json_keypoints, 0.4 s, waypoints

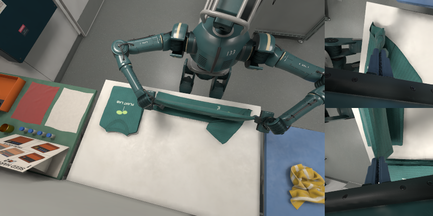R 335 -313 963, -45 0 -90, 90 0 -45, 4. L 326 321 963, -46 0 -89, 89 0 -46, 3. Base. Camera 706 -107 1886, -33 -14 -93, -23 97 -6
{"right": {"points": [387.9, -313.5, 1070.6, 323.9, -313.4, 968.4, 345.1, -313.4, 957.9]}, "left": {"points": [381.2, 321.8, 1069.9, 336.7, 321.3, 957.8, 316.2, 321.4, 968.4]}, "base": [0.0, 0.0, 0.000]}

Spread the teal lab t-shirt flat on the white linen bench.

{"right": {"points": [413.6, -312.5, 1049.3, 349.5, -312.7, 947.3, 368.4, -312.8, 937.6]}, "left": {"points": [406.6, 322.2, 1049.6, 360.2, 322.1, 938.5, 341.9, 322.1, 948.1]}, "base": [-0.2, 0.0, 0.000]}
